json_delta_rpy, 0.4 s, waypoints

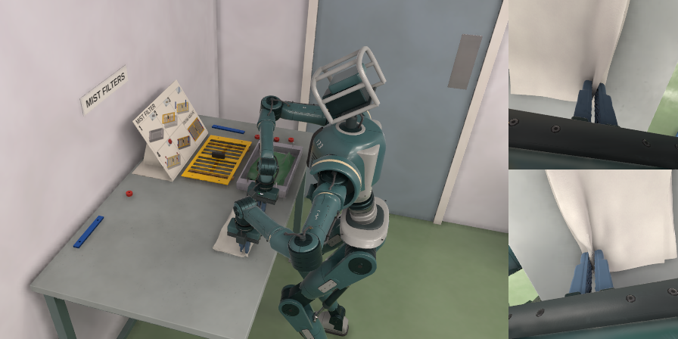R 309 127 15, 7 11 -99, 100 -6 6, 7. L 309 321 16, 4 -12 -99, -100 6 -4, 6. Base. Camera -23 1451 1171, 21 -79 -57, -96 -27 2

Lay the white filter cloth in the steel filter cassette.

{"right": {"position": {"x": 1.1, "y": -0.6, "z": 6.7}, "rotation": {"roll": -0.2, "pitch": 2.6, "yaw": 0.4}, "grip": 0.04}, "left": {"position": {"x": 1.3, "y": 0.0, "z": 2.8}, "rotation": {"roll": 0.2, "pitch": 2.6, "yaw": 0.5}}, "base": {"forward": 0.0, "left": 0.2, "turn_left": 0.0}}
